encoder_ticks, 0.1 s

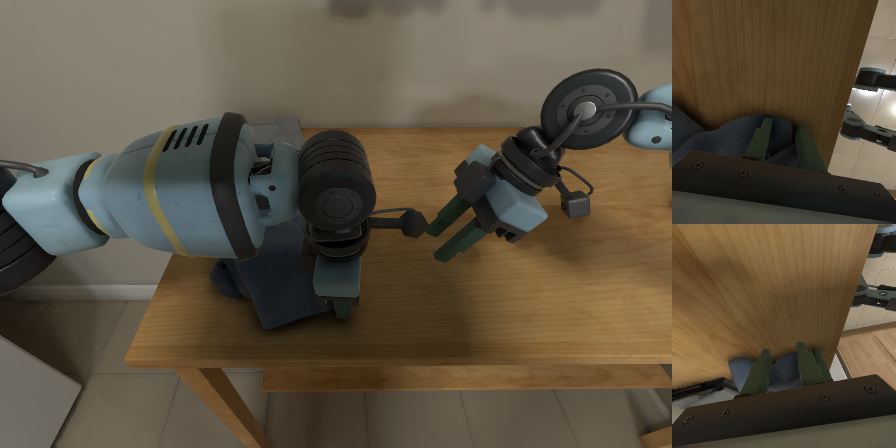R joints 149 44 -118 105 -55 55 133, 518 -143 83, -1 47 -88, -100 -4 -1, 35. L joints 120 14 -88 100 86 -88 -10, 470 -13 18, 3 -7 -100, -99 10 -3, 33. Torso joints 302. Base. Head 0 45. Camera 227 0 405, 71 0 -71, 0 -100 0
3744,2554,700,3238,1427,2672,3559,35,3417,2210,1050,3186,3022,1047,1935,33,302,0,0,2048,2047,2560

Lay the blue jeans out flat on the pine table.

3744,2554,700,3238,1427,2672,3559,35,3416,2211,1049,3185,3022,1047,1934,33,302,0,0,2048,2047,2559
